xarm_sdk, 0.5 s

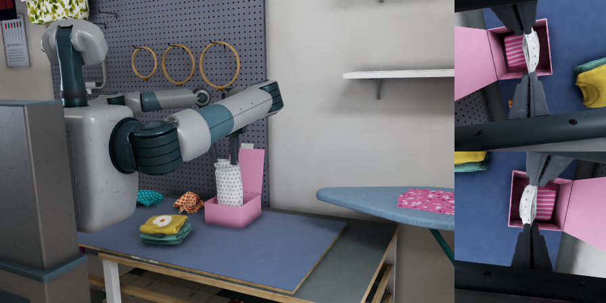R 766 -54 275, 14 10 -99, 99 -1 14, 2. L 766 36 275, 13 -11 -99, -99 -1 -13, 2. Base. Camera -728 -898 657, 85 50 -20, 50 -87 -4
right.set_servo_cartesian([765.8, -54.5, 274.8, 171.9, -5.7, 90.5])
right.set_gripper_position(15)
left.set_servo_cartesian([765.8, 36.2, 275.3, -172.4, -6.2, -90.1])
left.set_gripper_position(13)
base.move(0.0, 0.0, 0.0)

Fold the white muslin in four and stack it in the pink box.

right.set_servo_cartesian([787.2, -54.4, 245.9, 170.0, -5.5, 90.7])
right.set_gripper_position(0)
left.set_servo_cartesian([787.6, 35.7, 247.2, -170.4, -6.2, -90.7])
left.set_gripper_position(0)
base.move(0.0, -0.1, 0.0)
